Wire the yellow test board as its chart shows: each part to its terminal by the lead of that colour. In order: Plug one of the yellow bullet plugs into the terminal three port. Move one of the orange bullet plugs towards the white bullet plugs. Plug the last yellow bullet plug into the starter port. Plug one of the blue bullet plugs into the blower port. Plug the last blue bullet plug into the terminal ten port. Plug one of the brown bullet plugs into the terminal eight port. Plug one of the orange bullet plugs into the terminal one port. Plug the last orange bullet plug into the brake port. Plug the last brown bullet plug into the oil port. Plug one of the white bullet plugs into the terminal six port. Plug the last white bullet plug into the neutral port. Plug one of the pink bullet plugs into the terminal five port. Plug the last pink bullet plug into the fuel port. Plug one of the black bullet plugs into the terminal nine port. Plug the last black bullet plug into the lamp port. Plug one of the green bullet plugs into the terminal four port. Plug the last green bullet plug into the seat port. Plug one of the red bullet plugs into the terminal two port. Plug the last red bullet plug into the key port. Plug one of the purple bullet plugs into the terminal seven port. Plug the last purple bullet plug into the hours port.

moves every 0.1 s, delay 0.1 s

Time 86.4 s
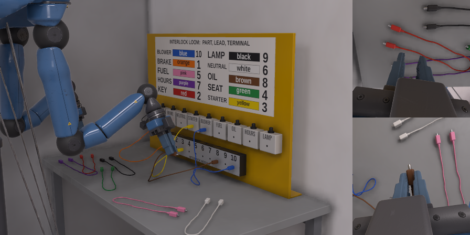C511 R498611656540588476448500414013e410596640 L391622781523597510541500409025e333596716

R540494524501464500500
R541493524501464499500
R542494525501465499500
R544494527501466500500
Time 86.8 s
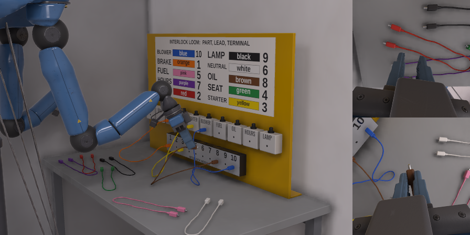C511 R516608667547588500501500400013e422593643 L390622781523597510541500409025e333596716

R545494528500468500500
R544496530500473499500
R542498530501479500500
R532499524501488500500
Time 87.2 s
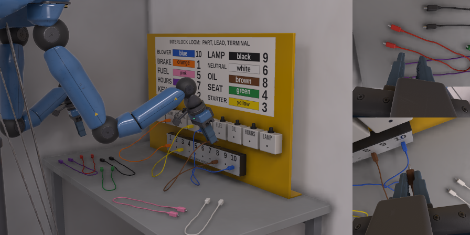C511 R535606679541588521546500411013e441586647 L390622781523597510541500409025e333596716

R521499515
R509500507
hold
hold
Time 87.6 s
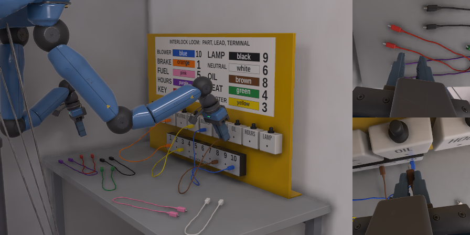C511 R546606687539588526556500417013e450580650 L391622781523597510541500409025e333596716

R500499500
hold
R502500501
R506500503499500501500
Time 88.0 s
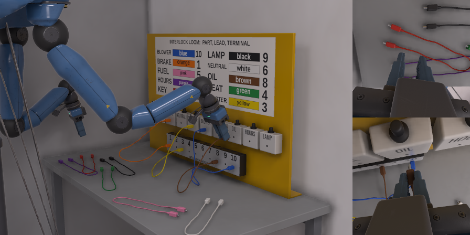C511 R546606687539588526556500417013e450580650 L390622781523597510541500409025e333596716

R509500506499500502500
R509500507
R509500506
R510500506
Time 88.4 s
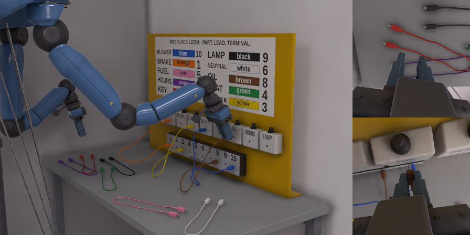C511 R549606689537589525556500417013e454576652 L390622781523597510541500409025e333596716

R512499508
R514500508
R513500507
R511500506
